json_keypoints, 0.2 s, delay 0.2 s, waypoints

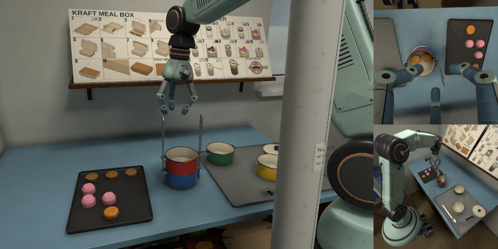R 444 221 300, -4 10 -99, 56 83 6, 50, tips 0 -33 146, 30 17 146, -28 16 146. Base. Camera -277 431 545, 88 -31 -37, -32 -95 3
{"arm": {"points": [448.4, 208.8, 419.7, 424.2, 192.3, 298.2, 463.1, 250.4, 302.7], "thumb": [0.0, -32.6, 146.2], "index": [29.9, 17.2, 146.5], "middle": [-27.9, 15.8, 146.4]}, "base": [0.0, 0.0, 0.000]}

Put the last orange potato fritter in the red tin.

{"arm": {"points": [413.9, 239.5, 407.7, 390.5, 220.2, 286.4, 434.0, 275.5, 289.7], "thumb": [0.0, -33.2, 146.2], "index": [28.9, 16.8, 146.6], "middle": [-29.1, 16.2, 146.5]}, "base": [-0.1, 0.0, 0.000]}
